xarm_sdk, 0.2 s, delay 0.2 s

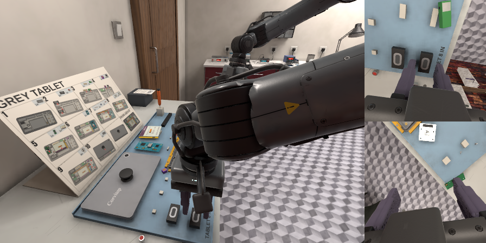R 110 -213 144, 18 21 -96, 76 -65 0, 94. L 246 269 56, 1 1 -100, -99 14 0, 33. Base. Camera 254 511 395, 7 -88 -47, -100 -8 -1
right.set_servo_cartesian([109.7, -212.6, 144.2, 179.8, -15.8, 49.8])
right.set_gripper_position(850)
left.set_servo_cartesian([245.8, 269.4, 55.6, -179.7, 0.4, -97.8])
left.set_gripper_position(301)
base.move(0.0, 0.0, 0.0)

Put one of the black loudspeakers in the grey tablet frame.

right.set_servo_cartesian([109.9, -212.5, 143.9, 179.8, -15.8, 49.8])
left.set_servo_cartesian([246.7, 269.9, 36.7, -179.6, 0.4, -97.8])
base.move(-0.2, 0.0, 0.0)
